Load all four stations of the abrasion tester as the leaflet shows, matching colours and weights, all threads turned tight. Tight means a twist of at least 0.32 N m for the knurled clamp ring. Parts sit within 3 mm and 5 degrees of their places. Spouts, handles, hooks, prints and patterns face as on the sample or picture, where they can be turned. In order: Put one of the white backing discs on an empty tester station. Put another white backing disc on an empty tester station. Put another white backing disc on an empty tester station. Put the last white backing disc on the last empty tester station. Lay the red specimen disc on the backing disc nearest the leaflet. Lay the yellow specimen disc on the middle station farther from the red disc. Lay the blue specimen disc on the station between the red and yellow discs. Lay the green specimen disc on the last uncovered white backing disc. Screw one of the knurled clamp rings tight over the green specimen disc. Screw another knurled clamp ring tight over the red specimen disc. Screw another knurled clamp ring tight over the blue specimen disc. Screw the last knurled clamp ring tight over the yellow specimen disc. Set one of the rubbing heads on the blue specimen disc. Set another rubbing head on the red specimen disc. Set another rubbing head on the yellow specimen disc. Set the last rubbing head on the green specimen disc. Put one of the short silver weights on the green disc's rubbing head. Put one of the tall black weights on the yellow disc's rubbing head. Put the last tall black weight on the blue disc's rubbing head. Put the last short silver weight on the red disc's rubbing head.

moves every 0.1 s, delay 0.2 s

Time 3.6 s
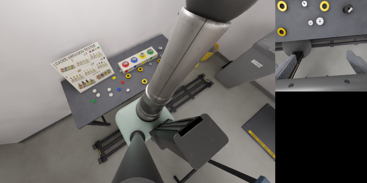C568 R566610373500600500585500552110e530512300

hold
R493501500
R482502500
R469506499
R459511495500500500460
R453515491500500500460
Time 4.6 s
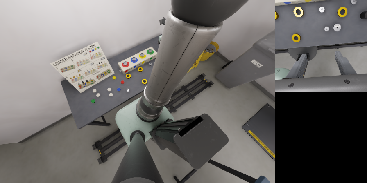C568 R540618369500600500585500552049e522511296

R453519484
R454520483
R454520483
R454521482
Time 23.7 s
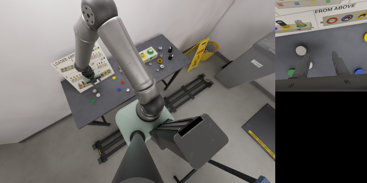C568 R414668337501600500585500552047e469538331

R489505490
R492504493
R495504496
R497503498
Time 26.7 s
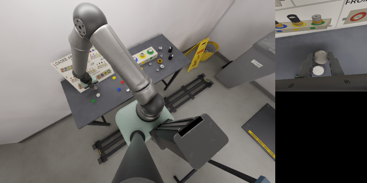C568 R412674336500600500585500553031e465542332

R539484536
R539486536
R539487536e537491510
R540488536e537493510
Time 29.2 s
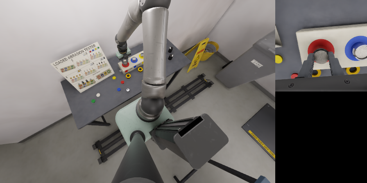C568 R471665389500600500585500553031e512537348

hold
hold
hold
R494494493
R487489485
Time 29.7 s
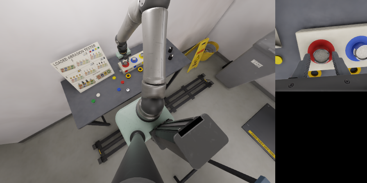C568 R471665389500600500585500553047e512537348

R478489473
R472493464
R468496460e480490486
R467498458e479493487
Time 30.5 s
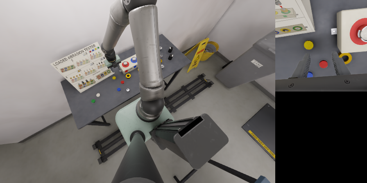C568 R451661364500600500585500553047e498530337

R466504458
R467505459
R467507459e472505488
R467508459e471507488
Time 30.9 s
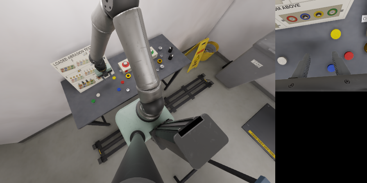C568 R435662346500600500585500553047e485530331

R469509462e472508488
R474510467
R480510475
R485509482
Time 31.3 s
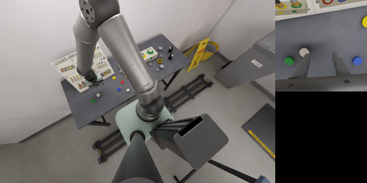C568 R421666328501600500585500553047e472532326

R491508489
R494506493
R497505496
R498505498
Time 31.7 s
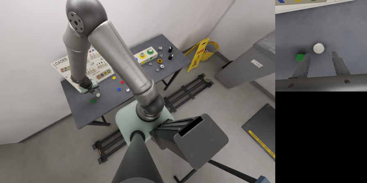C568 R414670319501600500585500552047e463536322

hold
hold
hold
R501510500
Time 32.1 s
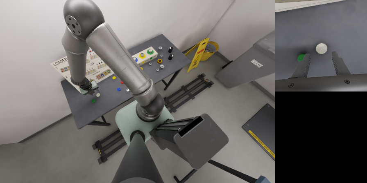C568 R413672318500600500585500553047e462537322

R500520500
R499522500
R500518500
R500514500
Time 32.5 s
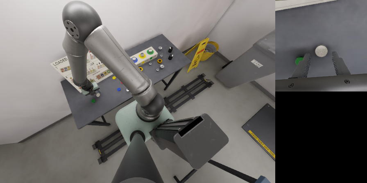C568 R413678318500600500585500553047e458541322

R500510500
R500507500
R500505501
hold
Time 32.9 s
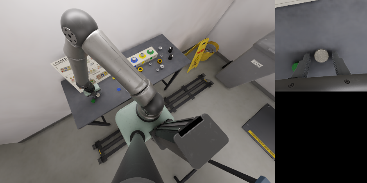C568 R413683318500600500585500553047e455544322

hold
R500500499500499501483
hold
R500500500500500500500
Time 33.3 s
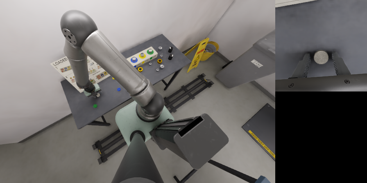C568 R413684319500600500585500553047e454545322

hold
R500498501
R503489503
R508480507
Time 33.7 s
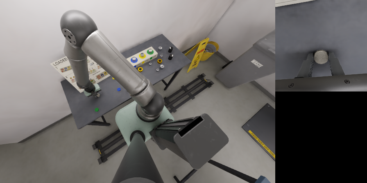C568 R413684319500600500585500553032e454544322

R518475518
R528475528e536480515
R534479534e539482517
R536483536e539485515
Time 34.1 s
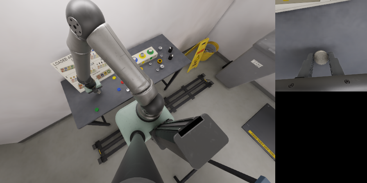C568 R420674326500600500585500553031e466537326

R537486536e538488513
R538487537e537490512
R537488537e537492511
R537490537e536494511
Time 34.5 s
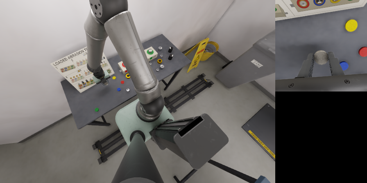C568 R435667340499600500585501553031e479532330

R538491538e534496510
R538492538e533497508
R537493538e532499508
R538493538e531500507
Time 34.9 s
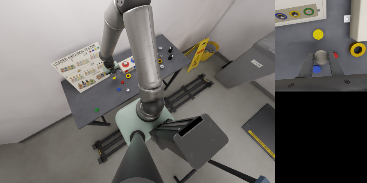C568 R454663359499600500585501553031e499529336

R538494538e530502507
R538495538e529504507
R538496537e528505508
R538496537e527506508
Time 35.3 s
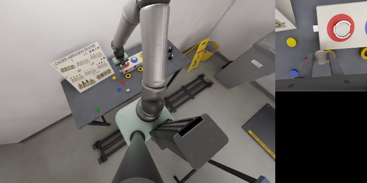C568 R471660375499600500585501553031e513529339

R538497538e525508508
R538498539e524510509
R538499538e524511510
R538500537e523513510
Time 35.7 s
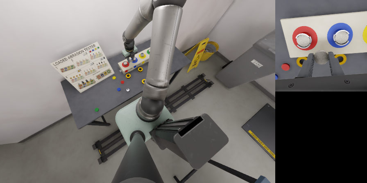C568 R486659390499600499585501553031e522532342

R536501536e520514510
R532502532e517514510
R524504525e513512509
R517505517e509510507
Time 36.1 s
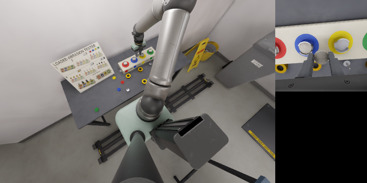C568 R504659408499600499585501553031e534540347

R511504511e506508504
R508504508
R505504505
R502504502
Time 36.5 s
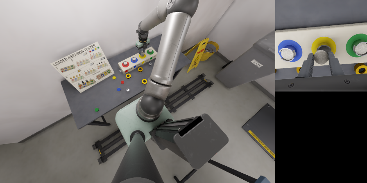C568 R510661413500600499585501553031e537543350

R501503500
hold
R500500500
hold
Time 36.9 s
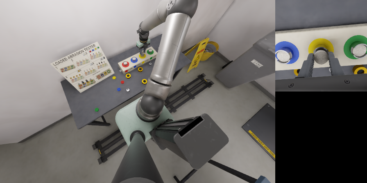C568 R511662414500600500585500553031e538544351

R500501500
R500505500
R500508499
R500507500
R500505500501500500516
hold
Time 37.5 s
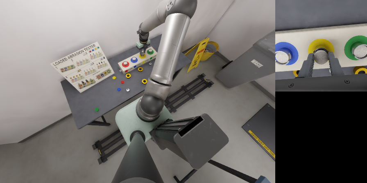C568 R511664414500600499585501553031e537546352

hold
hold
hold
hold
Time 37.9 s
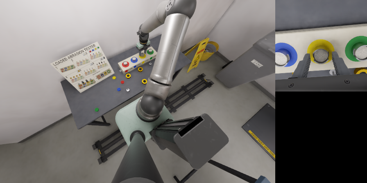C568 R511665414500600500585500553047e537546352

R495493493
R488488484
R479489472
R473493463
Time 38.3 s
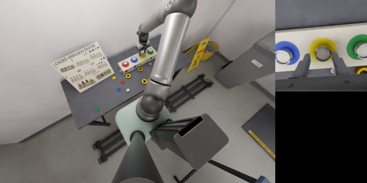C568 R509663412500600500585500553047e537544351

R470496458
R469499456e482483486
R469501456e481485488
R469502456e478487489
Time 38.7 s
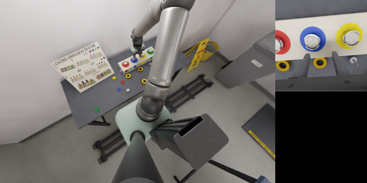C568 R495661393500600501585500553047e528533343

R469504456e476489489
R469506456
R469507457
R470508458
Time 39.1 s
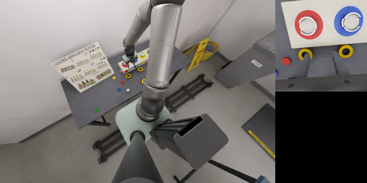C568 R481662373500600501585500553047e517528338

R472510460
R475511465
R481510474
R487509481
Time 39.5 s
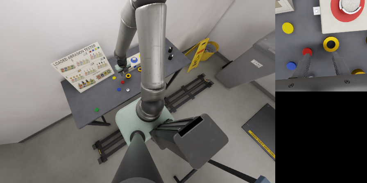C568 R468667356500600501585500553047e503527334

R492508488
R494508493
R497507496
R499505498
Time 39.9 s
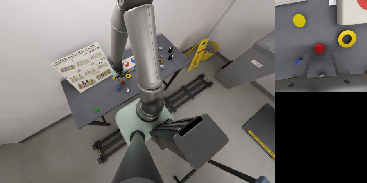C568 R464670350500600501585500553047e495528334

hold
hold
hold
R500510500
R500520500
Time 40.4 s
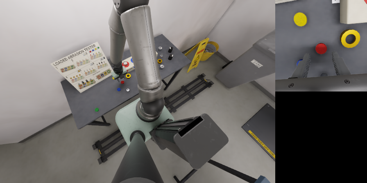C568 R464672349500600500585500553047e494529334

R500521501
R500517501
R500513500
R500510499
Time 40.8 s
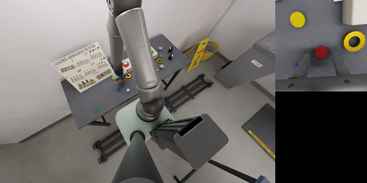C568 R464679350500600500585500553047e486534338

R500506500
R500504500
hold
R500501500
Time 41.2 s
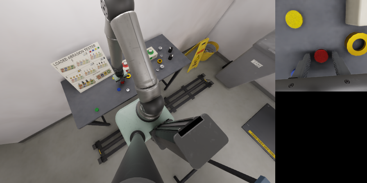C568 R464683350500600500585500553047e483536339

R500500500500500500481
hold
hold
hold
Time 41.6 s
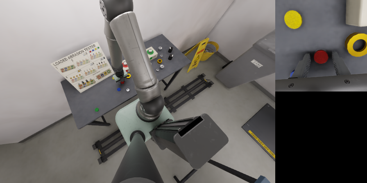C568 R464684350500600500585500553031e483537339

R500499500
R500490501500500500496
R501480504e528488499
R503471513e541485500
R504466524e545485498
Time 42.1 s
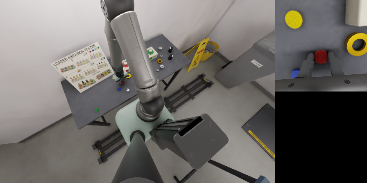C568 R464680350500600500585500553031e488534338

R505468533
R507473539
R507479544
R507485545
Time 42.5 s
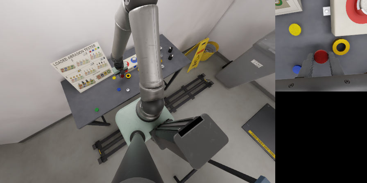C568 R466666362500600500585500553031e506529338

R507491541
R506494535
R504498526
R503501519
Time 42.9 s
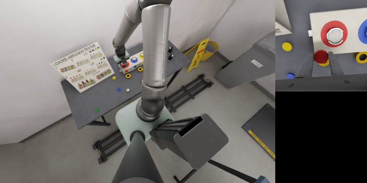C568 R469660380500600500585500553031e513532342

R502502513
R502503509
R501503506
R500503503
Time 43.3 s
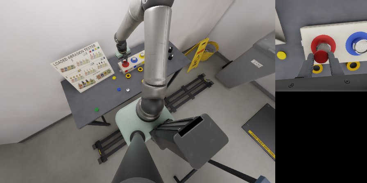C568 R470661388500600500585500553031e514535345

R500502501
hold
hold
R500503500
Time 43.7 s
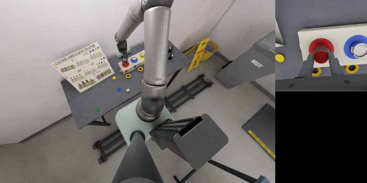C568 R471662389500600500585500553031e514536346

R500506501
R500507501
R500506500
R500504499
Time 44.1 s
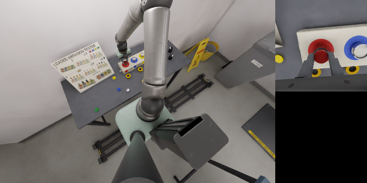C568 R471664389500600500585500553031e513537347

R500504500
hold
hold
R500500500
